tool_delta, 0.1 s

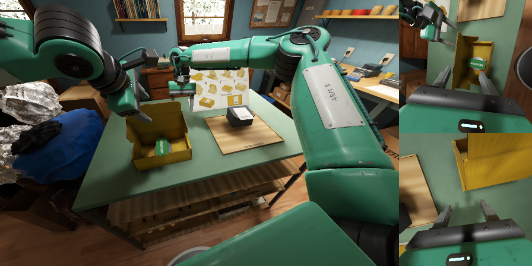R -77 326 538, -4 99 -14, -97 -7 -24, 70. L -160 205 347, 12 82 56, 19 53 -83, 70. Base. Head -20 41. Camera 489, 0 66 75, 100 0 0

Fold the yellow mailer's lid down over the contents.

R488548528506507500500 L496490510495500499500 B500500500 E500500
